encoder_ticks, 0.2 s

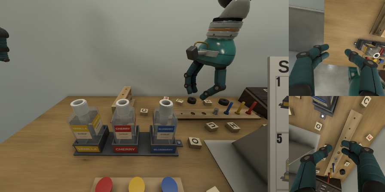R joints 101 62 -95 106 94 -67 41, 469 -170 146, 6 4 -100, 91 41 7, 23, tips 0 -20 145, 12 19 146, -12 19 147. L joints 99 90 -82 105 -75 86 -50, 440 367 259, 0 0 -100, 8 -100 0, 40, tips 0 29 145, 12 -28 147, -12 -28 146. Torso joints 470. Base. Head 0 30. Camera 198 0 286, 87 0 -50, 0 -100 0
3196,2748,971,3256,3113,1287,2509,23,0,-20,145,12,19,146,-12,19,147,3169,3072,1113,3238,1189,3023,1476,40,0,29,145,12,-28,147,-12,-28,146,470,0,0,2048,2048,2387

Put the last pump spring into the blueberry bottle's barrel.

3168,2785,948,3214,3115,1317,2462,23,0,-21,145,12,20,146,-12,20,147,3168,3071,1112,3238,1189,3023,1476,40,0,29,145,12,-28,147,-12,-29,146,471,0,0,2048,2047,2387
